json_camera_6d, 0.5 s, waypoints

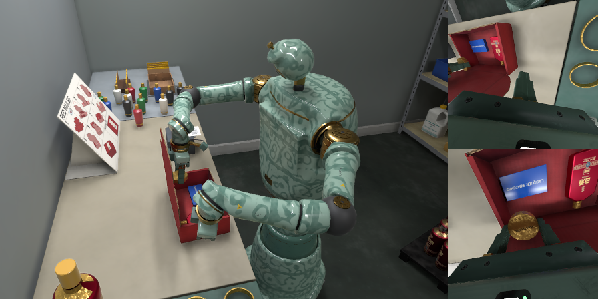R -169 95 1227, -10 83 54, 29 55 -78, 58. L -54 224 923, -13 53 84, -7 84 -54, 0. Base. Camera 875, 1 -83 -56
{"right": {"position": [-0.169, 0.095, 1.227], "rotation": [0.951, -0.081, 0.298, 0.292, 0.548, -0.784], "gripper": 0.058}, "left": {"position": [-0.054, 0.224, 0.923], "rotation": [0.988, 0.134, 0.073, -0.074, 0.839, -0.539], "gripper": 0.000}, "base": [0.000, 0.000, 0.000]}

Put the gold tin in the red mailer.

{"right": {"position": [-0.168, 0.175, 1.266], "rotation": [0.948, -0.084, 0.305, 0.301, 0.541, -0.785], "gripper": 0.054}, "left": {"position": [-0.054, 0.224, 0.924], "rotation": [0.988, 0.133, 0.072, -0.074, 0.839, -0.539], "gripper": 0.000}, "base": [0.000, 0.000, 0.000]}
